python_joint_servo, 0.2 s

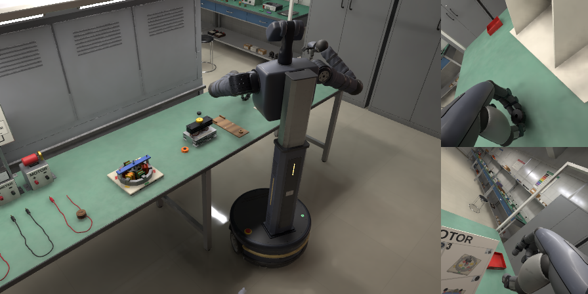R joints 3 61 22 129 37 -78 30, 498 -450 1102, 40 -21 -89, 88 -17 44, 22, tips 15 21 124, 15 73 126, 6 43 74, -10 41 66, -21 39 59. L joints 59 8 -71 56 75 -50 -30, 612 -57 799, 0 0 -100, -38 93 0, 21, tips 15 -27 124, 24 -64 125, 6 -63 125, -10 -40 64, -21 -40 58. Torso joints 702. Base. Camera -1414 881 1997, 76 -28 -59, -34 -94 1
right.servo_j([0.058, 1.068, 0.375, 2.249, 0.645, -1.356, 0.529])
right.gripper.move(0.022)
right.move_thumb(0.015, 0.021, 0.124)
right.move_index(0.015, 0.073, 0.126)
right.move_middle(0.006, 0.043, 0.074)
right.move_ring(-0.010, 0.041, 0.066)
right.move_little(-0.021, 0.039, 0.059)
left.servo_j([1.033, 0.135, -1.247, 0.977, 1.302, -0.875, -0.523])
left.gripper.move(0.021)
left.move_thumb(0.015, -0.027, 0.124)
left.move_index(0.024, -0.064, 0.125)
left.move_middle(0.006, -0.063, 0.125)
left.move_ring(-0.010, -0.040, 0.064)
left.move_little(-0.021, -0.040, 0.058)
torso.move(0.702)
base.move(0.000, 0.000, 0.000)

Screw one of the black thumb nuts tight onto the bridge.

right.move_thumb(0.016, 0.020, 0.124)
right.move_index(0.015, 0.072, 0.125)
right.move_ring(-0.010, 0.041, 0.065)
left.servo_j([1.043, 0.143, -1.244, 1.000, 1.297, -0.889, -0.504])
left.gripper.move(0.006)
left.move_thumb(0.017, -0.047, 0.118)
left.move_index(0.022, -0.053, 0.122)
left.move_middle(0.006, -0.053, 0.121)
left.move_ring(-0.010, -0.040, 0.061)
left.move_little(-0.020, -0.040, 0.056)
